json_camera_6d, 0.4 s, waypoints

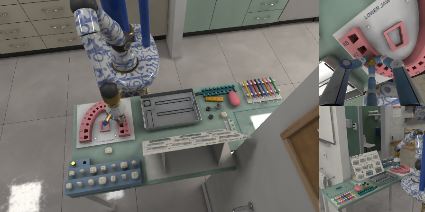R -202 60 1082, 0 49 87, -62 -68 39, 14, tips 0 -15 147, 13 8 147, -13 7 147. Base. Camera 1030, 0 -50 -87
{"arm": {"position": [-0.202, 0.060, 1.082], "rotation": [-0.785, 0.538, -0.307, -0.619, -0.683, 0.388], "gripper": 0.014, "thumb": [0.000, -0.015, 0.147], "index": [0.013, 0.008, 0.147], "middle": [-0.013, 0.007, 0.147]}, "base": [0.000, 0.000, 0.000]}

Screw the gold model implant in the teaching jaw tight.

{"arm": {"position": [-0.202, 0.060, 1.081], "rotation": [-0.311, 0.825, -0.471, -0.950, -0.271, 0.153], "gripper": 0.022, "thumb": [0.000, -0.021, 0.147], "index": [0.018, 0.010, 0.147], "middle": [-0.017, 0.010, 0.147]}, "base": [0.000, 0.000, 0.000]}
